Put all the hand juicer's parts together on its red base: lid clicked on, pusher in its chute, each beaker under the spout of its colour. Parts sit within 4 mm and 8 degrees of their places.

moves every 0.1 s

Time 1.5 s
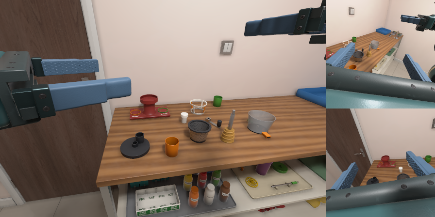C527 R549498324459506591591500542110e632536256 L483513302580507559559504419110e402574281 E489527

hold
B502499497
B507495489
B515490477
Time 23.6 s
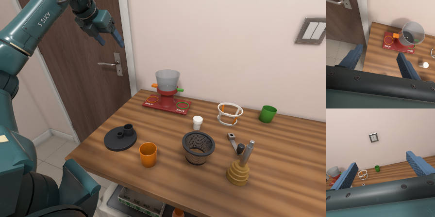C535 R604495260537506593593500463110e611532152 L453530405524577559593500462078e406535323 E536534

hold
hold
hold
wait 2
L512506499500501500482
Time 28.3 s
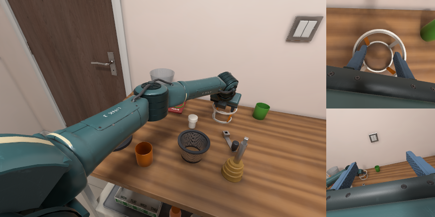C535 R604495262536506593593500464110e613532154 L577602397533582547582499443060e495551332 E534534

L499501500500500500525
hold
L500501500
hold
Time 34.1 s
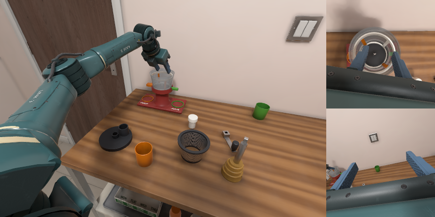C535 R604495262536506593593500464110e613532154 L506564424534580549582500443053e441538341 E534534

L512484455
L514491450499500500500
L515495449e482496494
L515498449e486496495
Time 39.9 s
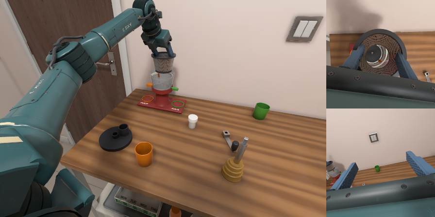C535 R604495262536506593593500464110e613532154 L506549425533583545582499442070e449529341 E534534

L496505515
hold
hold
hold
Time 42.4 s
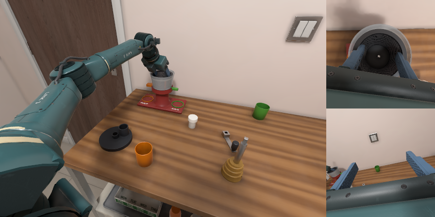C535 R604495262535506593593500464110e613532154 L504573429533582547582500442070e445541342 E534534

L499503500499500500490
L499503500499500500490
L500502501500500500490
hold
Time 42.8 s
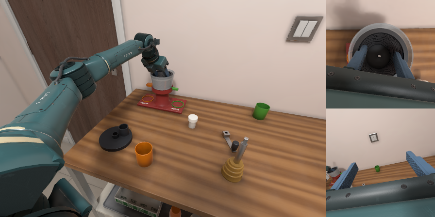C535 R604495262535506593593500464110e613532154 L504574429533582546582500442059e445541341 E534534

L500497500
L501486498
L503475494500500500488
L510471482
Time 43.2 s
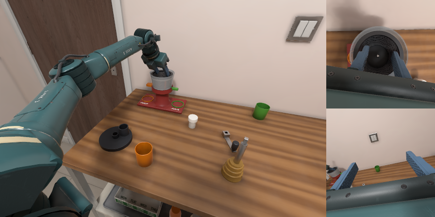C535 R604495262535506593593500464110e613532154 L504569428533582547582500442047e445539341 E534534

L516475469
L521481459501500499500
L524485454
L525488451501500499500
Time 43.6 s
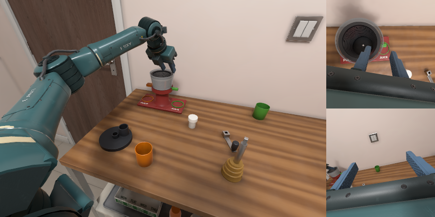C535 R604495262535506593593500464110e613532154 L512560412533581548582500443044e438537340 E534534

L526488450
L525488451500500499500
L526488451500500499500
L526491450e507492501
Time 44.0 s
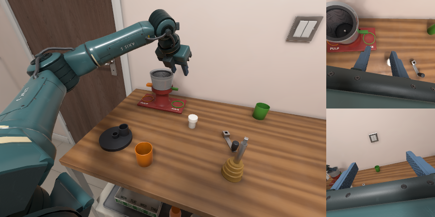C535 R604495262535506593593500464110e613532154 L522555391534580549582500443044e436535339 E534534

L527494449500500499500e508491501
L526498450501500499500
L526501450
L526505450
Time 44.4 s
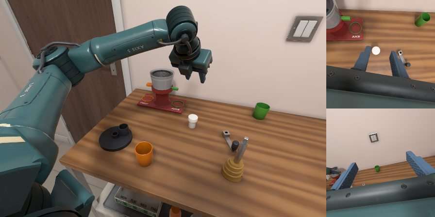C535 R604495262535506593593500464110e613532154 L533553369535579551582500443044e442532340 E534534

L526508450500500499500
L525512450501500499500
L524513452
L525514451501500499500e535495501
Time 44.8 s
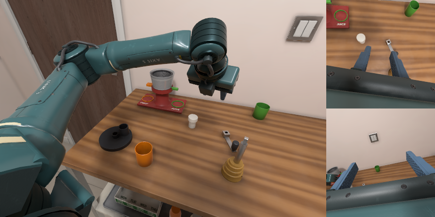C535 R604495262536506593593500464110e613532154 L543558348536578552582500443044e453531341 E534534

L526515451
L525515452
L523515454500500500500
L519511463501500499500
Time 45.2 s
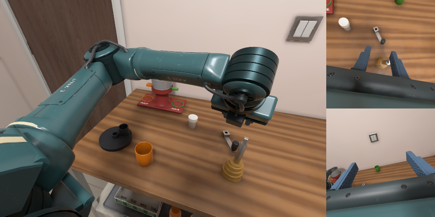C535 R604495262536506593593500464110e613532154 L553564327536577553583500444044e471530340 E534534

L513507473
L506504486
hold
hold
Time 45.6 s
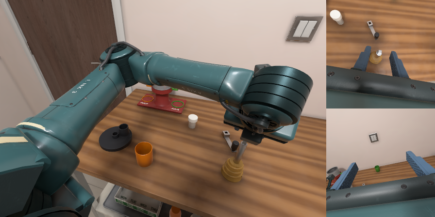C535 R604495262536506593593500464110e613532154 L556566320537576553583499444044e478530338 E534534

L501502501
L503512502
L505523505500501501500
L505529506
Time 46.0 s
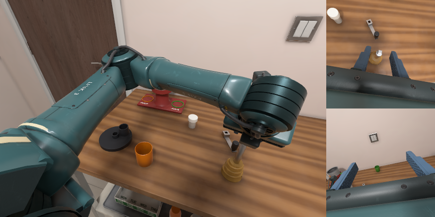C535 R604495262535506593593500464110e613532154 L557571321537577553582500443044e479533339 E534534

L504530506
L503530505e500513501
L503529505
L503526504
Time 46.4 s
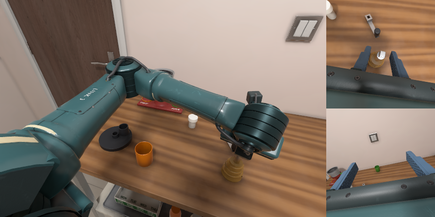C535 R604495262535506593593500464110e613532154 L559583323537577553582500443044e479539339 E534534

L502522503
L501513502
hold
hold
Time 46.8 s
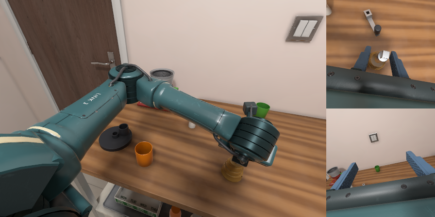C535 R604495262536506593593500464110e613532154 L560589324537577552582500443044e479542339 E534534

hold
L500500500500500500460
L500500500500500500460
L500500500500500500460
hold
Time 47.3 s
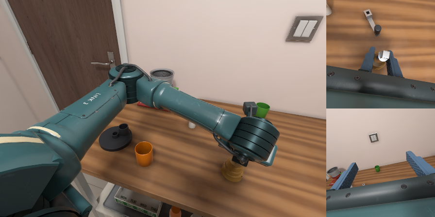C535 R604495262535506593593500464110e613532154 L560589324537577552582500443022e479542339 E534534

hold
hold
L499494502
L498483504
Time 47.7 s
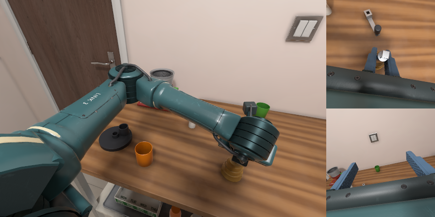C535 R604495262535506593593500464110e613532154 L560589324537577552582500443018e479542339 E534534

L493474513
L486472525500498500500
L480472536500497499500
L478473541500497499500
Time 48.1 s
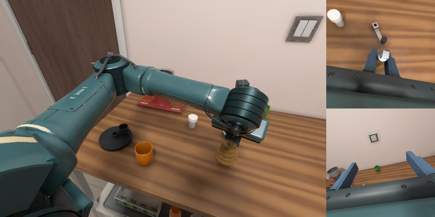C535 R604495262535506593593500464110e613532154 L555578334536577553583500445017e469537341 E534534

L477473542500497500500e464487502
L478473541501497500500e467486500
L478473541501497500500
L477474541500497500500
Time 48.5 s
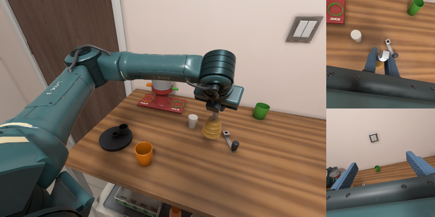C535 R604495262535506593593500465110e613532154 L545567352534577555585500448017e455532342 E534534

L476473542500497500500
L477473542500497500500
L478473541501497500500
L477473542501497500500
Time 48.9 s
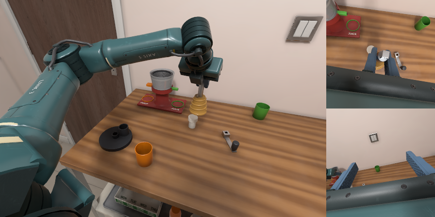C535 R604495262535506593593500464110e613532154 L536555370531577556588500452017e445530341 E534534

L477474541500497500500
L477474541500497500500
L476475542501497500500
L476476542501497499500
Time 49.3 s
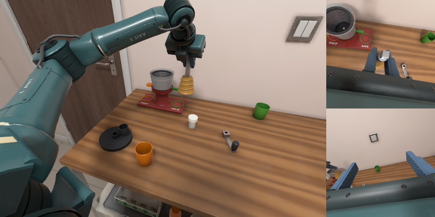C535 R604495262535506593593500464110e613532154 L526544388528577557590500455017e442528340 E534534

L476480543500497499500
L475486545500497500500e502493499
L475493545501497500500
L474499546501497500500
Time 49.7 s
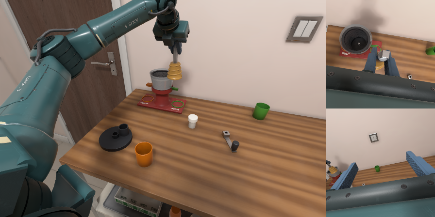C535 R604495262536506593593500464110e613532154 L516538407526577558591499459017e442526339 E534534

L477504540500497500500
L482506531
L490504519501499500500
L496502507
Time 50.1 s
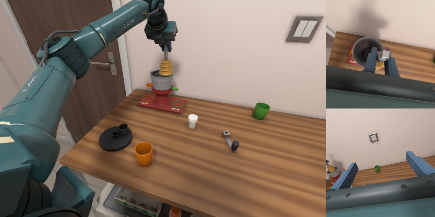C535 R604495262535506593593500464110e613532154 L508540421525577559592499462017e445527340 E534534

L500500501
hold
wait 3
L501499499
hold
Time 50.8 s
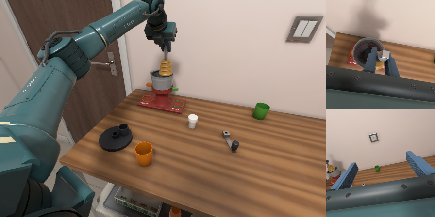C535 R604495262535506593593500464110e613532154 L509541422525577559592499462017e445527340 E534534

hold
L500499500
hold
L499499501
L494499510500499500500
L489500519500498500500
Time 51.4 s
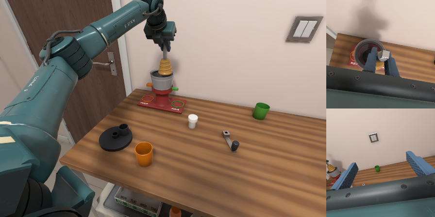C535 R604495262535506593593500464110e613532154 L507540425524577560593499463017e446527340 E534534

L489506521
L491514517
L495521509501499500500
L498524503
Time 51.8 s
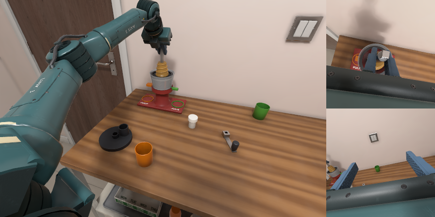C535 R604495262535506593593500464110e613532154 L504547430524576560593500464017e448529341 E534534

L500526500
L500526499
L500522499
L499517500
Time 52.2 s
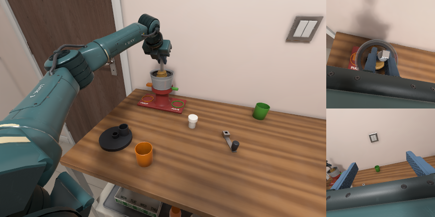C535 R604495262535506593593500464110e613532154 L504558430523576560593499464017e445534341 E534534

L500513500
L500511499
L500510499
L500509500
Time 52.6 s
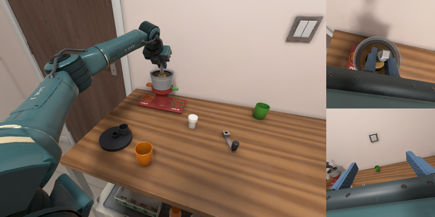C535 R604495262535506593593500464110e613532154 L504563430523576560593499464017e444536341 E534534

L500505500
hold
hold
L500501500500500500523
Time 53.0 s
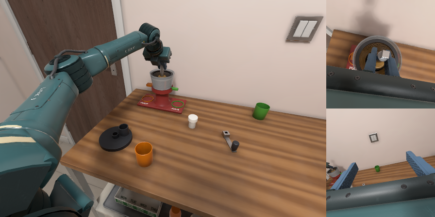C535 R604495262535506593593500464110e613532154 L504563430524576560593499464018e444537341 E534534

hold
hold
hold
L499499498
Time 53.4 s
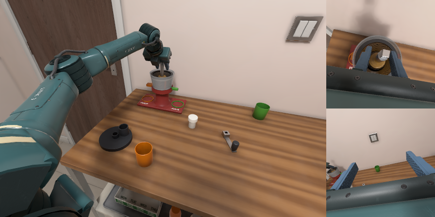C535 R604495262535506593593500464110e613532154 L504564430524576560593499464040e444537341 E534534

L496495490
L493491480500500500512
L489489473499501500500
L485492469499503500500
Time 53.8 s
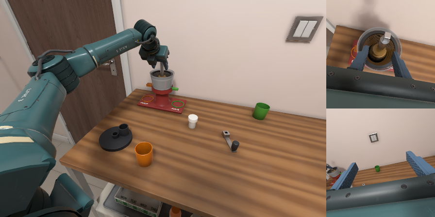C535 R604495262535506593593500464110e613532154 L501560422524576560593499463052e436537339 E534534

L480502466499506500500
L475513464499508501500
L472520463498510501500
L472523462498512501500
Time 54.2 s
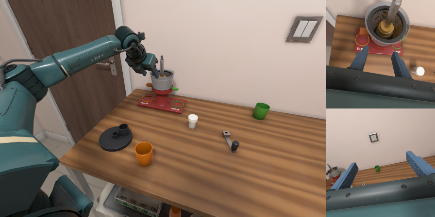C535 R604495262535506593594500465110e613532154 L490565406530577556588500452052e418540332 E534534

L472523462498512501500
L471523463498512501500
L471523463498512501500
L471523462498512500500
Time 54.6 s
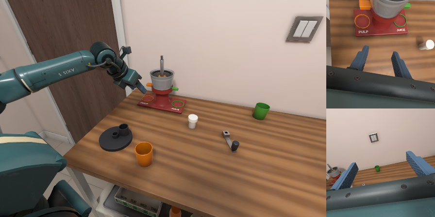C535 R604495262535506593594500465110e613532154 L477575390538579548578500438052e401542318 E534534

L470523462498512501500
L470523462498511501500e471500460
L471524462498511501500e475501459
L471523463499512501500e478502459
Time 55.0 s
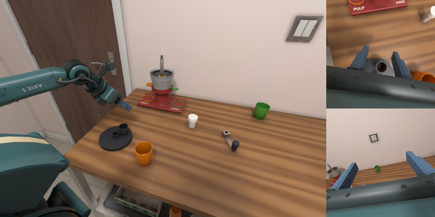C535 R604495262535506593593500464110e613532154 L464585374544580540567500426052e388542301 E534534

L470523463499512501500e482501458
L472521464499511501500e486500460
L477518470498509501500e490500468
L484513479499506501500
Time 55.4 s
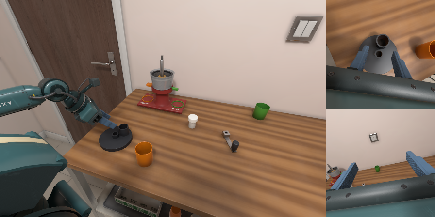C535 R604495262535506593593500464110e613532154 L453593361548581532555500417052e382542284 E534534

L492507490
L497503497499501500500
hold
hold
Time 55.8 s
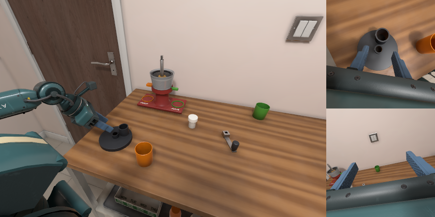C535 R604495262535506593593500464110e613532154 L452594359549582531554499416052e381542281 E534534

L500499500
hold
L502505501500501501500
L505516504500502501500
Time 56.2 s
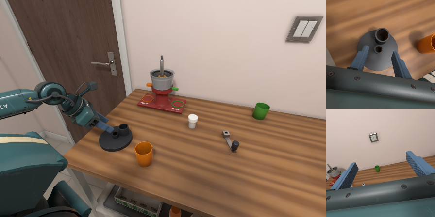C535 R604495262535506593593500464110e613532154 L453596360549582530553500415052e381542282 E534534

L506523506
L506525505500501500500
L506524503
L505522503
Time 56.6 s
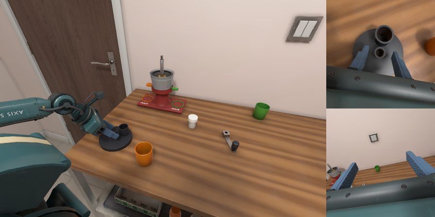C535 R604495262535506593593500464110e613532154 L455606362549582530552500415052e383542288 E534534

L503516503
L501508501
hold
hold
hold
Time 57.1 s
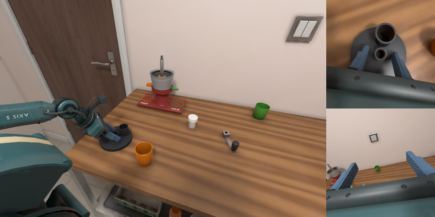C535 R604495262535506593593500464110e613532154 L456609362549582530552500415052e383542290 E534534

hold
hold
hold
L500500501
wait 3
L500500500500501501460
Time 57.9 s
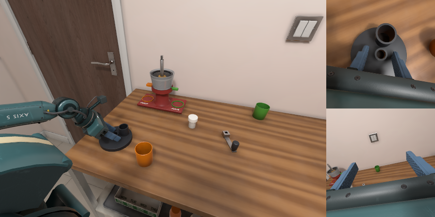C535 R604495262535506593593500464110e613532154 L456609362549582530552500415052e383542290 E534534

L500500500500501501460
L500500500500500500460
L500500500500500500460
L500500500500500500465
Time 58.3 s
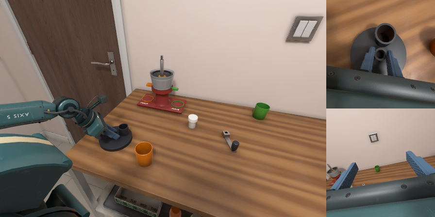C535 R604495262535506593593500464110e613532154 L456609362549582529551500414027e383542290 E534534

hold
hold
hold
L500494501500499500500
L501483502e498502496
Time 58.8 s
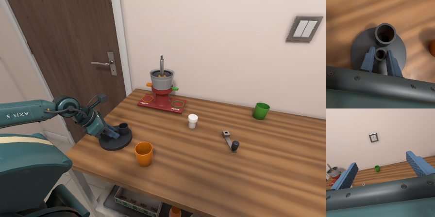C535 R604495262535506593593500464110e613532154 L456608362548582530552500415026e383542290 E534534

L506472508500497500500e500504500
L512465517500493499500
L516462524500491500500
L518460527500489500500
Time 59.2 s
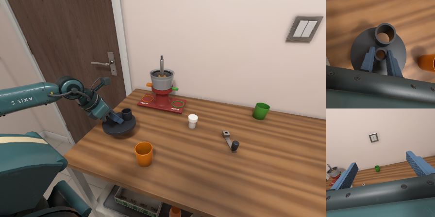C535 R604495262536506593593500464110e613532154 L461593370545582534561500420026e385543294 E534534

L519460528500488500500
L520460529501488500500
L520460529501489500500
L519459529500488500500
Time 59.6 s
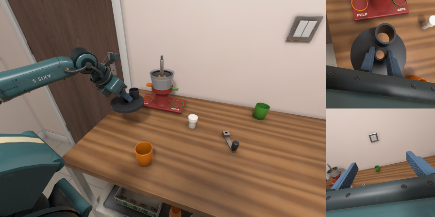C535 R604495262536506593593500464110e613532154 L469576382539582542573500432026e392542307 E534534

L519459528500488500500
L519459528501488500500
L519460528501488500500
L519460528500488500500e535486531
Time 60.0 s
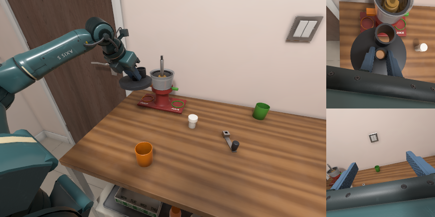C535 R604495262536506593593500464110e613532154 L478558394530582548584500446026e404540322 E534534

L519460528500489500500
L519459527501489500500
L516465524501490500500
L513473519501492500500
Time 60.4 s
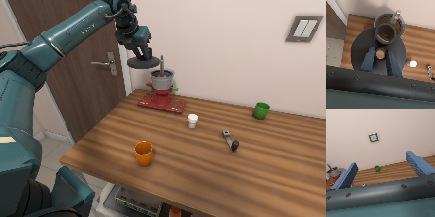C535 R604495262536506593593500464110e613532154 L485542405523582552592500460026e420532332 E534534

L508484511501495500500
L503493505
L500498501
L499500500500500500500
hold
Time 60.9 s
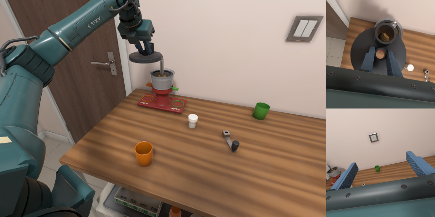C535 R604495262536506593593500464110e613532154 L487539407521582553593500463026e425530334 E534534

L504500505
L511500515
L518501524
L522501528500499500500
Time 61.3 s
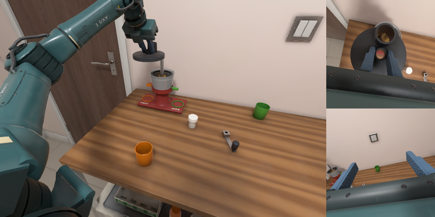C535 R604495262536506593593500464110e613532154 L491539412521582553593500463026e431529337 E534534

L523500530
L523499530
L521502527
L517507522501499501500
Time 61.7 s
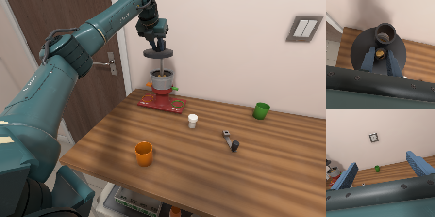C535 R604495262536506593593500464110e613532154 L500540424521583552593500463026e448526340 E534534

L510513515
L505519507
L501522502
L500522500
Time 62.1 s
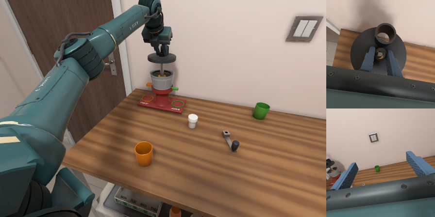C535 R604495262536506593593500464110e613532154 L504548428520582553593501464026e453528341 E534534

L499516499
L500508499
hold
hold
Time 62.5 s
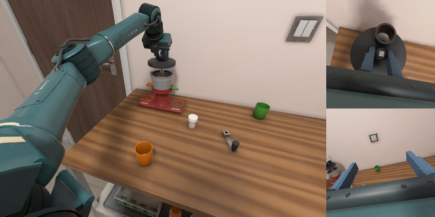C535 R604495262535506593593500464110e613532154 L503552428520582553593501464026e450531341 E534534

hold
L500508500
L500517500
L500521500
